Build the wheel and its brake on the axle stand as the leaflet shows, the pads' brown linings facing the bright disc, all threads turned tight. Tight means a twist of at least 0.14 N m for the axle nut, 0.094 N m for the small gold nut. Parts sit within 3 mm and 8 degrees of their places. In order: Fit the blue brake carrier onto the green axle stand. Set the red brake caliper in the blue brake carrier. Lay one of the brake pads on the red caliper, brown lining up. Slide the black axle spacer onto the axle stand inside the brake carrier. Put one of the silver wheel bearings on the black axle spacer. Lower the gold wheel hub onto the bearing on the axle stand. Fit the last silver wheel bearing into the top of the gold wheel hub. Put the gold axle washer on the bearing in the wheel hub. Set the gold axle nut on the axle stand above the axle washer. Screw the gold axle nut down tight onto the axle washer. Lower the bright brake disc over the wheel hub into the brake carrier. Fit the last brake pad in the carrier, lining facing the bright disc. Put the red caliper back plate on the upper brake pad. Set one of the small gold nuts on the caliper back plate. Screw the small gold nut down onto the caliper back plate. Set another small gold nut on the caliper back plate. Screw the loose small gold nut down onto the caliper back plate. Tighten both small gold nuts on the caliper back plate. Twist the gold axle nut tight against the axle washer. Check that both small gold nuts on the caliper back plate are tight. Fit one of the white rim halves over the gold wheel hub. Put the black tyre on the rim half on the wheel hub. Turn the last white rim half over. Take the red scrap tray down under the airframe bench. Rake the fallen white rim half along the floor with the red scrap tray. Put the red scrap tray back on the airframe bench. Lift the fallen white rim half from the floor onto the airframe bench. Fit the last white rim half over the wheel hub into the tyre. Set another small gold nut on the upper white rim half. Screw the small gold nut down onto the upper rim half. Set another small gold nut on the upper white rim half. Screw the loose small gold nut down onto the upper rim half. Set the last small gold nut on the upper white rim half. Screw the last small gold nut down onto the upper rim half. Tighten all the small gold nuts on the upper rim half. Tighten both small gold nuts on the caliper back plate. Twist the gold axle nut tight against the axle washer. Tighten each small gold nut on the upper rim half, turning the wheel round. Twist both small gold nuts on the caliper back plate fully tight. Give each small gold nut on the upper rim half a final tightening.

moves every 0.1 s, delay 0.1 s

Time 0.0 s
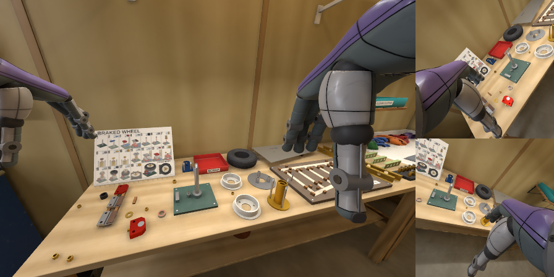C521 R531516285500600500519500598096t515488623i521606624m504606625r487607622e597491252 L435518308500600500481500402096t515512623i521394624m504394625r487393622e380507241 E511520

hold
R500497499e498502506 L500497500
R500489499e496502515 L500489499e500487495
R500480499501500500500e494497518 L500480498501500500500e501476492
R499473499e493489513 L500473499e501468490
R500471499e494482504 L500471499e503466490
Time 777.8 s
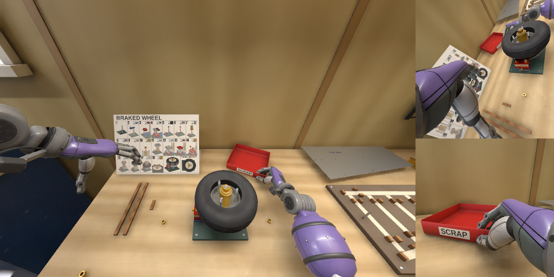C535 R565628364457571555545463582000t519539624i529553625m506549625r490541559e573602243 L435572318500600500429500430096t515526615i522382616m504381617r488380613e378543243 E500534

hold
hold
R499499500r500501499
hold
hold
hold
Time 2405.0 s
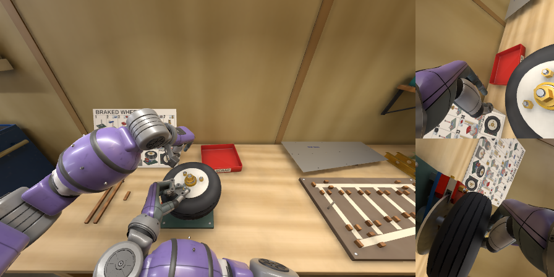C535 R483588318574524563436495577000t515535625i516556625m506545563r490543556e533596264 L478577349477592533435511425010t515471624i515436625m506457574r490460566e412563283 E500534

hold
hold
R500499499500501500500
R500499499500502500500t507538480e497496506
R500499499500503500500e496494509
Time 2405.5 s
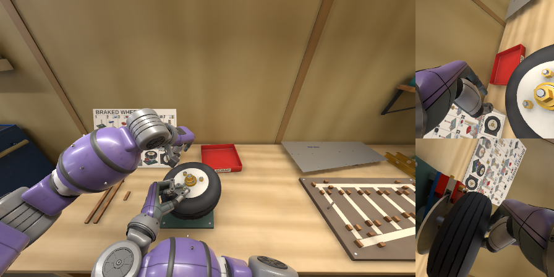C535 R483588318575524562437495578000t515535625i516556625m506545563r490543556e533595265 L478577349477592533435511425010t515471624i515436625m506457574r490460566e412563283 E500534

R500499499500503500500e496494508
hold
hold
R500499499500501500500
hold
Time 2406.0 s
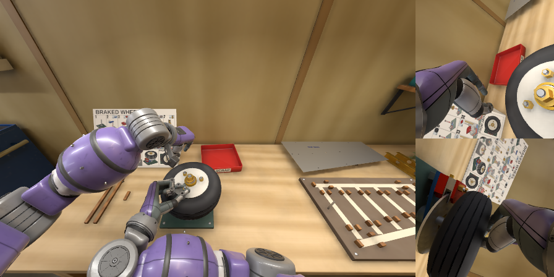C535 R483587318576524560439495579001t516535625i517556625m506545563r490543556e532593267 L478577349477592533435511425010t515471624i515436625m506457574r490460566e412563283 E500534

hold
R500500499t504530487i505474487
Rt501511497i501490497
Rt500499500i500501500
R499499499
R499499499t500499500i500501500
R499499499t500498499i500501499
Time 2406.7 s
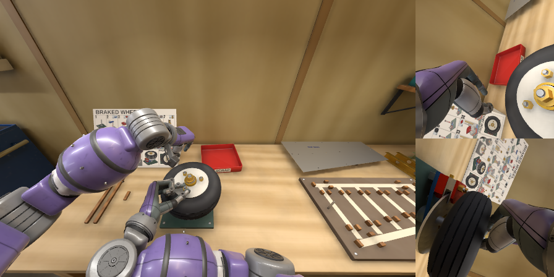C535 R482587318577524559440495580004t516533625i516559626m506545563r490543556e531593268 L478577349477592533435511425010t515471624i515436625m506457574r490460566e412563283 E500534

Rt500495499i499505499m500500502r500499501
Rt500497499i499505499r500499505
Ri499503500m500499507r500499505
Rt500501500m500499504r500499506
R499499498t499501500m500498505r500499505
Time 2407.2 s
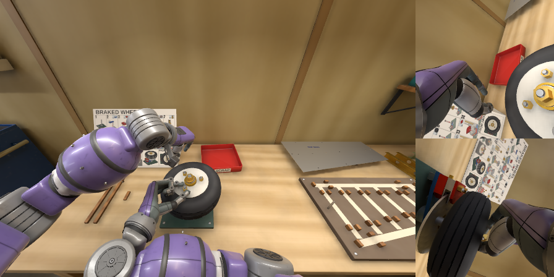C535 R482587317577524559440495580010t516529624i515564625m507544566r490541560e531593268 L478577349477592533435511425010t515471624i515436625m506457574r490460566e412563283 E500534

R493497492500497499500m500499504r500499504
R487495485499493499500
R485493481498488498500m500500502
R488493480497485498500m500501502
R494496487498490498500
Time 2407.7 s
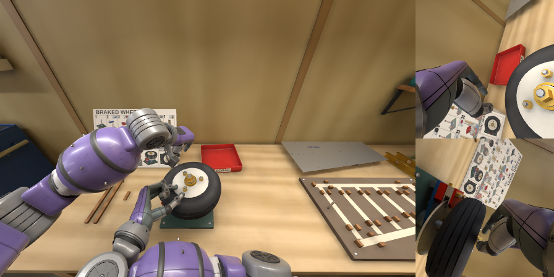C535 R478585313571524566433497574008t515530624i515564625m507542572r490540566e530593266 L478577349477592533435511425010t515471624i515436625m506457574r490460566e412563283 E500534

R498498495499496499500
Rm499501501
hold
Rm500500501 L499501501500501500500
L491505506499505501500
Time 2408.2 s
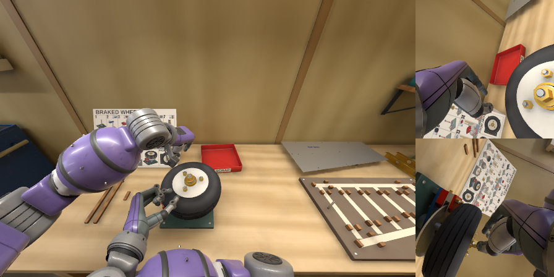C535 R476584309565524572426500567009t515530624i515564625m506544574r490540566e531594266 L478577349477592533435511425010t515471624i515436625m506457574r490460566e412563283 E500534

L481511511498510502500
L475516514498512502500
L476519514498513502500
L479521513498513503500
R502499502 L484521511499511502500
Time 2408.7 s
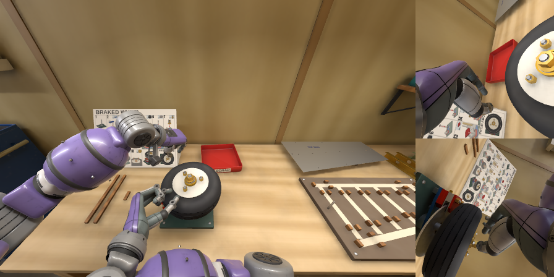C535 R476584310566524572426500568009t515530624i515564625m507543574r490540566e531594266 L470583355480592534423506436010t515471624i515436625m506457574r490460566e406562279 E500534

R508492513497500503500 L488522508499509502500
R516485526494500505500e514489520 L491522506499508502500
R523478536493500507500e521477535 L494521505499507501500
R528475542492501508500e525474536 L495522505499507501500
R529473544491501509500e523480526 L495522504499507501500
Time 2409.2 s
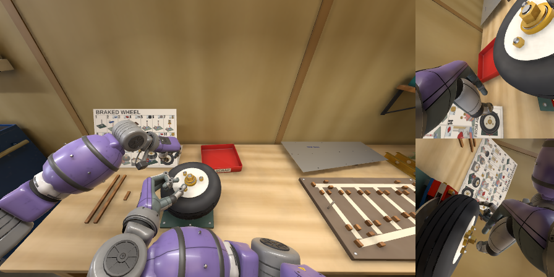C535 R482579319564533570426500567009t515530624i515564625m507543574r490540566e536589274 L463594359482592535413502450010t515471624i515436625m506457574r490460566e404563276 E500534

R530473543490500510500e519486517 L496519504499506501500
R534473539489500511500e519488513 L497512502
R540475533488501511500
R545478522487501512500
R547484510486500513500e533489509
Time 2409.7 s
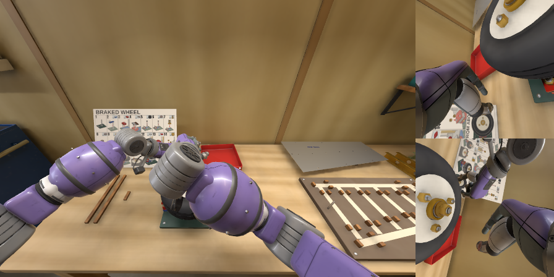C535 R499566339557556560427500569009t515530624i515564625m507543574r490540566e547581284 L462602360484592535410501457010t515471624i515436625m506457574r490460566e404565276 E500534

R550488498486500514500e545486508
R550492489486501514500e542492500
R550495482486501514500e534500492
R550498478485501514500e539500488
R551500476485501513500e551494485
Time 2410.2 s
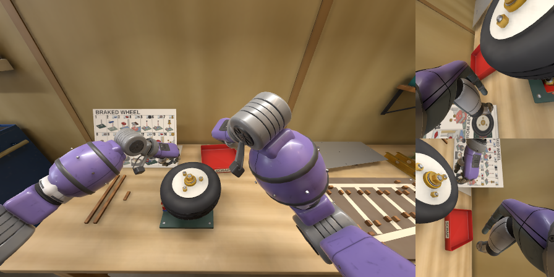C535 R523561337539581543428498569009t515530624i515564625m507543574r490540566e566577284 L462602360484592535410501457010t515471624i515436625m506457574r490460566e404565276 E500534

R552499476485501513500e558488480
R551500476485501513500e560486473
R552501475484501514500e562483464
R551503476484501514500e561482455
R549506478485501514500e555480449
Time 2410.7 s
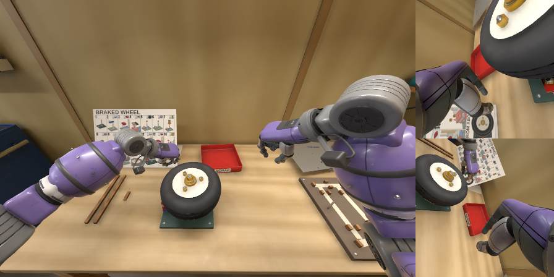C535 R549561323518596519429499570009t515530624i515564625m507543574r490540566e595572271 L462602360484592535410501457010t515471624i515436625m506457574r490460566e404565276 E500534

R541513483487501512500e544482449
R531517488491500509500e527490459
R517513494495500504500e512497477
R505506498498500501500
hold
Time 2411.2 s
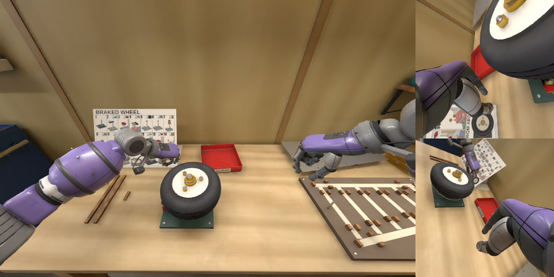C535 R567567315500600501430500571009t515530624i515564625m507543574r490540566e614565250 L462602360484592535410501457010t515471624i515436625m506457574r490460566e404565276 E500534

hold
Rt500496500i500504500 L494492490498498499500t500503500i500497500
Rt500491500i500509500 L488484480495496497500t500509500i500491500
R500500500t500486500i500514500 L483477472494494496500t500514500i500486500
Rt501483500i500517500 L481476469493493496500t500517500i499484500
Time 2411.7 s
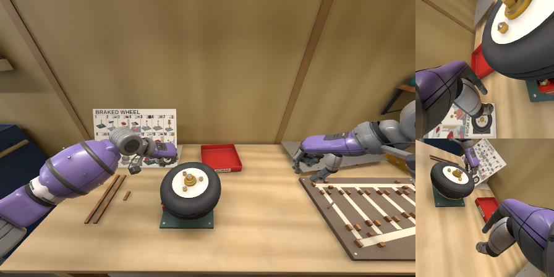C535 R567567314500600500430500571015t515526624i515568625m507543574r490540566e614566250 L459599356485594532411501455015t515474624i515432625m506457574r490460566e401563273 E500534

Rt500488500 L480474467493493495500i500489500
L480474467492493495500i500494500
L479474467492493495500
L479474467492493495500
L480474467492493495500
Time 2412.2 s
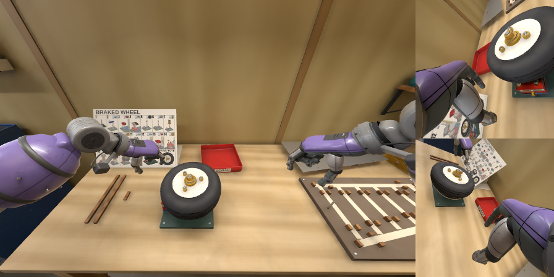C535 R567567315500600500430500571039t515509624i515584625m506543574r490540566e614566250 L449586339489598518417502444040t515491624i515416626m506457574r490460566e389555262 E500534

L480474468493492495500
L479474467493492495500
L480475468492493495500
L482477471493494495500
L485482477494495496500
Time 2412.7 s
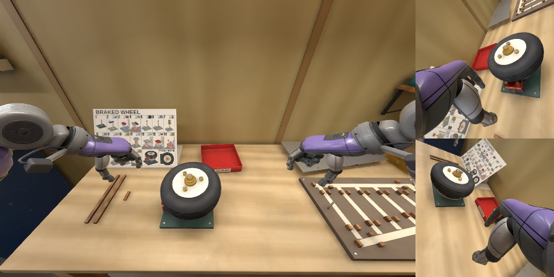C535 R567567315500600500430500571040t515509624i515584625m506543574r490540566e614566250 L439572322496600505426501433040t515491624i515416626m506457574r490460566e379543247 E500534

L492490487
L497496495
hold
L500500501
hold
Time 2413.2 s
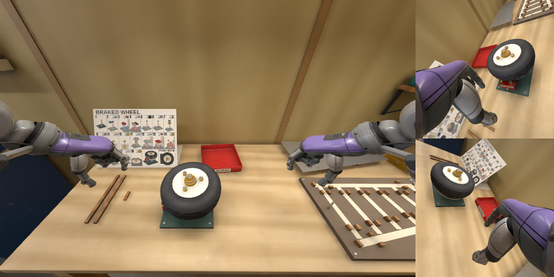C535 R567567315500600500430500571040t515509624i515584625m506543574r490540566e614566250 L435567315500600500429500430040t515491624i515416626m506457574r490460566e376536240 E500534

hold
hold
hold
hold
hold
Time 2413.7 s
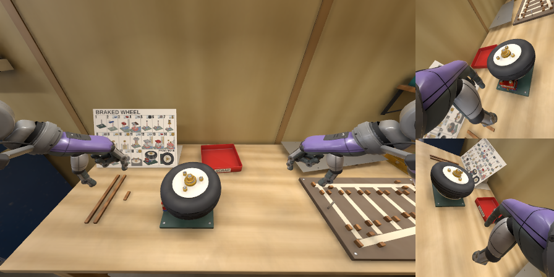C535 R567567315500600500430500571040t515509624i515584625m506543574r490540566e614566250 L435567315500600500429500430040t515491624i515416626m506457574r490460566e376536240 E500534

hold
hold
hold
hold
hold
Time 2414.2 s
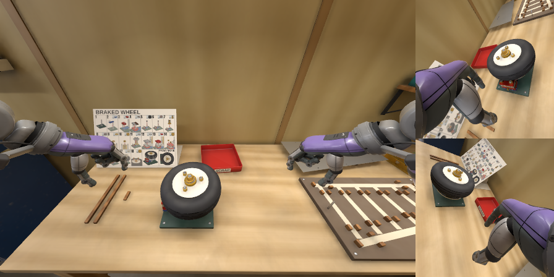C535 R567567315500600500430500571040t515509624i515584625m506543574r490540566e614566250 L435567315500600500429500430040t515491624i515416626m506457574r490460566e376536240 E500534

done
